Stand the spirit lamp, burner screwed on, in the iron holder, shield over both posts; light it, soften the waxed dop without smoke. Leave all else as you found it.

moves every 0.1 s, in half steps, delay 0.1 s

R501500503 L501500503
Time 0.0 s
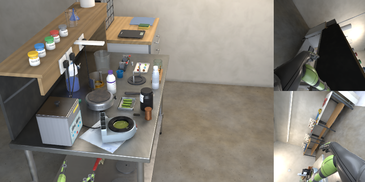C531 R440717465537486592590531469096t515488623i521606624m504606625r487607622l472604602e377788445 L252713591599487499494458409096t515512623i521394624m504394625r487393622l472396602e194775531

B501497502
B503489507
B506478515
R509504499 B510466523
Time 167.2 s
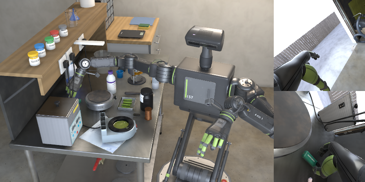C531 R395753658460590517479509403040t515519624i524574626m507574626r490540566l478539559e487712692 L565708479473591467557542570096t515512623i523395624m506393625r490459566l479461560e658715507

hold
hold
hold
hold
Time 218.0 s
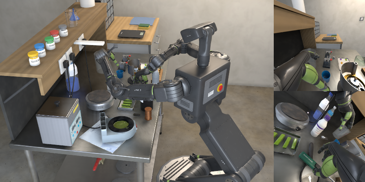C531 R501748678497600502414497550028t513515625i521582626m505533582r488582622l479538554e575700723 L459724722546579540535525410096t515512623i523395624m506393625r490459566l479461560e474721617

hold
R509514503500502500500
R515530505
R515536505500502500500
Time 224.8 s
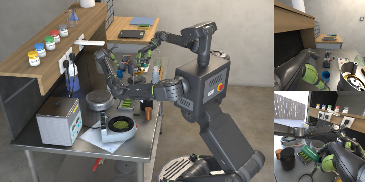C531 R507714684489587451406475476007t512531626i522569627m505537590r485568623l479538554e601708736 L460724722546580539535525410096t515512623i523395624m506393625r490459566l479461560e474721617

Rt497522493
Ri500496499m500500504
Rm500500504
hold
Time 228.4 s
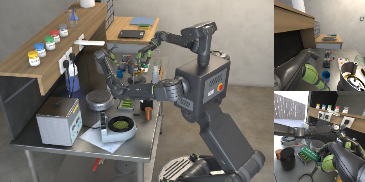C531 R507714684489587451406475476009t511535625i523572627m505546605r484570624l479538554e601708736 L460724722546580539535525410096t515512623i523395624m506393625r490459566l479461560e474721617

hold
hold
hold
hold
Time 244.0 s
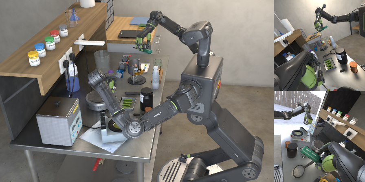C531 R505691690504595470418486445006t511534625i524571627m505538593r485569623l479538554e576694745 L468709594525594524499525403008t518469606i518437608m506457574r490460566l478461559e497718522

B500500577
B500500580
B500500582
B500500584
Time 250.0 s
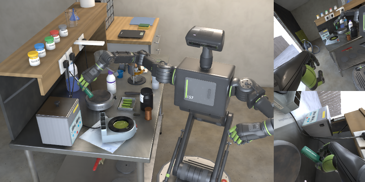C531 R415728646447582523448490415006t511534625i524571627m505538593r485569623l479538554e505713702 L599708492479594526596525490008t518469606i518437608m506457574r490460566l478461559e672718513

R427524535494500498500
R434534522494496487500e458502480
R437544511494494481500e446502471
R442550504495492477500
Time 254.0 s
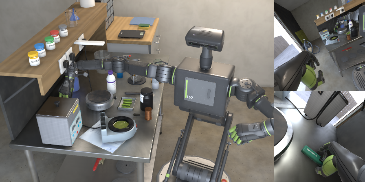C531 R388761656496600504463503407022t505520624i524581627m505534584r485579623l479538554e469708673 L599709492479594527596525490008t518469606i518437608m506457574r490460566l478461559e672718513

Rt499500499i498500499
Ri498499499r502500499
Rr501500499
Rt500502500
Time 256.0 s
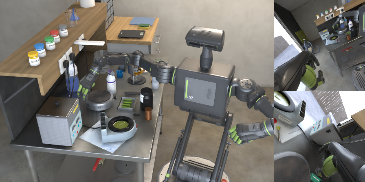C531 R422737632468595506461492408023t504519623i521580626m505533583r487581622l479538554e499711699 L599708492479594527596525490008t518469606i518437608m506457574r490460566l478461559e672718513

R564466418495496496500
R558460416494494494500e466494482
R555458417492494491500
R553458417492494493500
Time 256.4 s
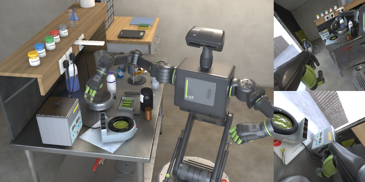C531 R435729614471596501463490408023t504519623i521580626m505533583r487581622l479538554e495709697 L599709492479594526596525490008t518469606i518437608m506457574r490460566l478461559e672718513

R553458417494494494500
R553458417494494494500
R553458417494494494500
R553458417494494494500
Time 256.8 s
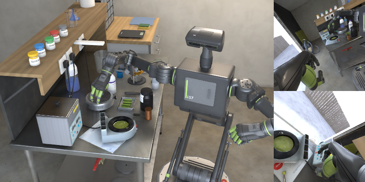C531 R447720596475597495467487407023t504519623i521580626m505533583r487581622l479538554e484705690 L599709492479594527596525490008t518469606i518437608m506457574r490460566l478461559e672718513

R557458418492494493500
R558460421491494495500
R562464422489494496500
R566466423487494496500
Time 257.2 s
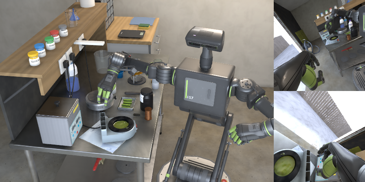C531 R459712578480597488470483406023t504519623i521580626m505533583r487581622l479538554e472701676 L599709492479594527596525490008t518469606i518437608m506457574r490460566l478461559e672718513

R568466424487496496500
R568466424486496497500
R566468423486494497500e469480411
R566468423486494497500e472476413
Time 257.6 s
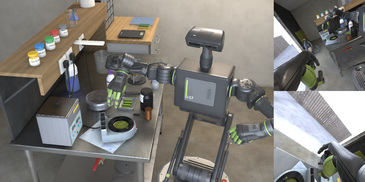C531 R475704558483596477473473407023t504519623i521580626m505533583r487581622l479538554e461697654 L599709492479594527596525490008t518469606i518437608m506457574r490460566l478461559e672718513

R565466425486496497500
R567466426487496496500
R565466425487496496500
R565468425486494497500
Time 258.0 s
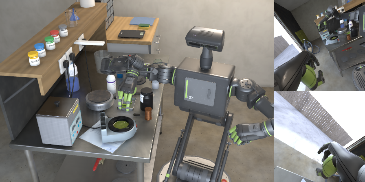C531 R488698543486594469475466409023t504519623i521580626m505533583r487581622l479538554e457693639 L599709492479594527596525490008t518469606i518437608m506457574r490460566l478461559e672718513

R567468426486494497500
R563468431486496497500e513474412
R539478458490498499500e511480449
R515490486
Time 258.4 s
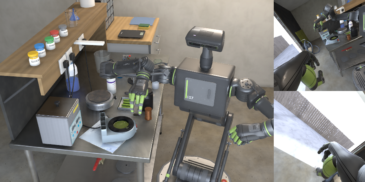C531 R501691527489591460478458412023t504519623i521580626m505533583r487581622l479538554e458688618 L599709492479594527596525490008t518469606i518437608m506457574r490460566l478461559e672718513

hold
hold
hold
hold
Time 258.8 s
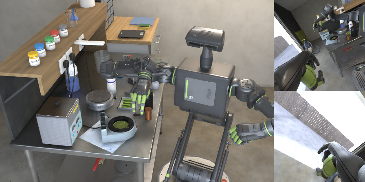C531 R502691527489591459478457412023t504519623i521580626m505533583r487581622l479538554e459687615 L599709492479594527596525490008t518469606i518437608m506457574r490460566l478461559e672718513

R499500504
R498498506
R498498506
hold
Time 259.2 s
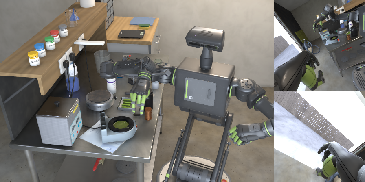C531 R501691527489590459478457412023t504519623i521580626m505533583r487581622l479538554e459687616 L599709492479594527596525490008t518469606i518437608m506457574r490460566l478461559e672718513

hold
hold
B500500499
B500500495
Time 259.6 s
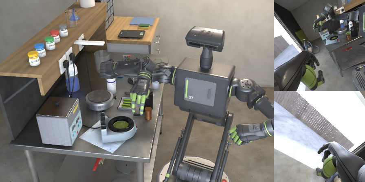C531 R501691527489591459478457412023t504519623i521580626m505533583r487581622l479538554e459687616 L599709492479594527596525490008t518469606i518437608m506457574r490460566l478461559e672718513

B500500489
B500500482
B500500476
B500500471
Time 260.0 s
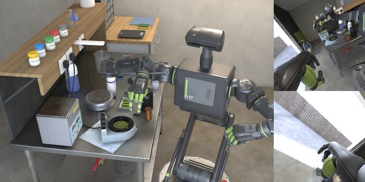C531 R497691532487591460473458413023t504519623i521580626m505533583r487581622l479538554e459687623 L593709491480594528596525485008t518469606i518437608m506457574r490460566l478461559e667718509

B500500465
B500500459
B500500453
B500500449
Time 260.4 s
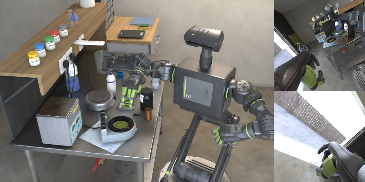C531 R489691541483591461465458417023t504519623i521580626m505533583r487581622l479538554e460687633 L581709492483594530594525476008t518469606i518437608m506457574r490460566l478461559e658718503

B500500444
B500500439
B500500435
B500500432
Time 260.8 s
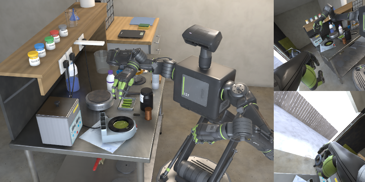C531 R477691562476591465449457425023t504519623i521580626m505533583r487581622l479538554e467687660 L557709496489594532587525458008t518469606i518437608m506457574r490460566l478461559e633718491

B500500428
B500500424
B500500421
B500500419
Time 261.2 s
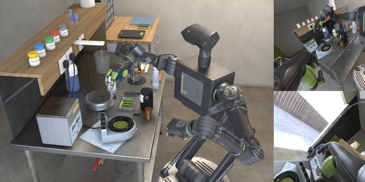C531 R469691585469591470436457436023t504519623i521580626m505533583r487581622l479538554e477687680 L534709504495594534577525442008t518469606i518437608m506457574r490460566l478461559e612718486

B500500417
B500500416
B500500415
B500500413
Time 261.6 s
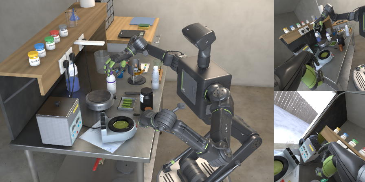C531 R465691616463591479422457454023t504519623i521580626m505533583r487581622l479538554e496687706 L509709521504594534560525424008t518469606i518437608m506457574r490460566l478461559e580718484

B500500413
B500500413
B500500414
B500500414
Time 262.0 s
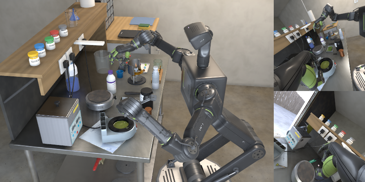C531 R470691648459591489413457476023t504519623i521580626m505533583r487581622l479538554e523687727 L488709545513594532539525411008t518469606i518437608m506457574r490460566l478461559e547718491

B500500416
B500500418
B500500421
B500500423
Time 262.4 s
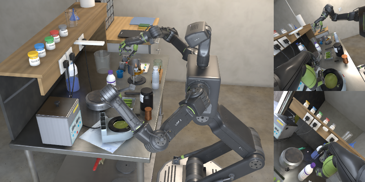C531 R482691676457591499410457498023t504519623i521580626m505533583r487581622l479538554e553687740 L474709573520594528516525404008t518469606i518437608m506457574r490460566l478461559e517718506

B500500426
B500500429
B500500433
B500500437
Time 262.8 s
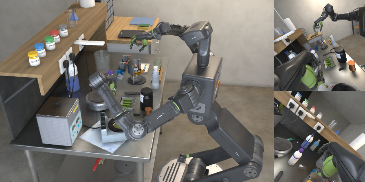C531 R498691698458591509411457518023t504519623i521580626m505533583r487581622l479538554e581687745 L467709599526594523495525403008t518469606i518437608m506457574r490460566l478461559e495718524

B500500442
B500500447
B500500451
B500500457
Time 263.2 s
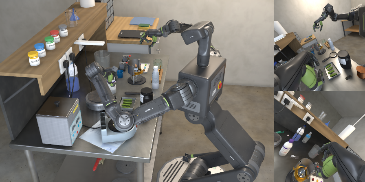C531 R515691714461590516416457534023t504519623i521580626m505533583r487581622l479538554e609687743 L467709622529594517477525406008t518469606i518437608m506457574r490460566l478461559e478718546

B500500462
B500500468
B500500474
B500500480
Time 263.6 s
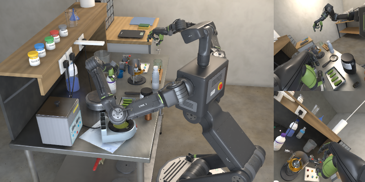C531 R525691720462590520420457542023t504519623i521580626m505533583r487581622l479538554e620687741 L468709633531594515468525408008t518469606i518437608m506457574r490460566l478461559e473718556

B500500486
B500500492
hold
hold
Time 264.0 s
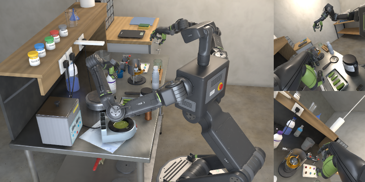C531 R528691722463591521421457545023t504519623i521580626m505533583r487581622l479538554e625687740 L469709637531594514465525410008t518469606i518437608m506457574r490460566l478461559e470718561

hold
R493528521504510506500 L507516528492506510500
R486560542508520513500 L511534554487512521500
R484576554511524516500 L512542563485516527500
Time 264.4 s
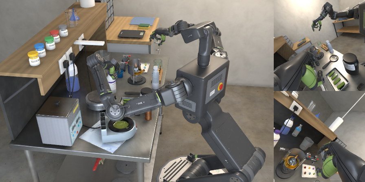C531 R527695725462589525425454547023t504519623i521580626m505533583r487581622l479538554e625688740 L469711641527596510461520410008t518469606i518437608m506457574r490460566l478461559e470718563

R484574554511524516500 L509544549485516527500
R483572549511524516500 L504546531485516527500
R482572547511524516500 L501546515486516529500
R480572546513524517500e483546501 L496550499490516528500e499500510
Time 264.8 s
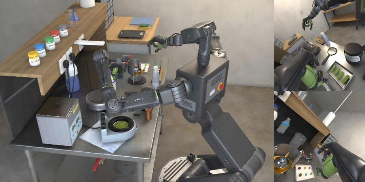C531 R522713739457581541442441556023t504519623i521580626m505533583r487581622l479538554e624702741 L469723650505600495447498415008t518469606i518437608m506457574r490460566l478461559e468718576

R483568545511522516500e481540500 L491556482493518527500
R490540528507514511500e486530497 L487560464497522522500
R497512509e494512500 L485560451499528516500
L480556440499530508500
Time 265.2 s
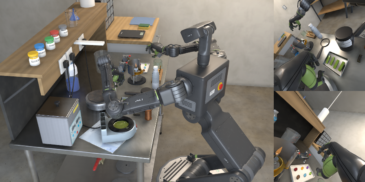C531 R520723746456575550453434558023t504519623i521580626m505533583r487581622l479538554e622707741 L466735643487599492435486425008t518469606i518437608m506457574r490460566l478461559e469721569

L477556435500532500500
L472546432502532494500
L473546430501532490500
L471540429502532488500e512492458
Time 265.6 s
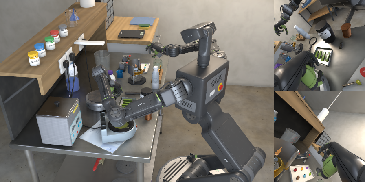C531 R520723745456575550453434558023t504519623i521580626m505533583r487581622l479538554e622707741 L461746631488599495421488440008t518469606i518437608m506457574r490460566l478461559e472724561

L470538427504532487500e510482459
L468536426504532487500e507480467
L471536431502528488500e503484478
L483520456501518492500
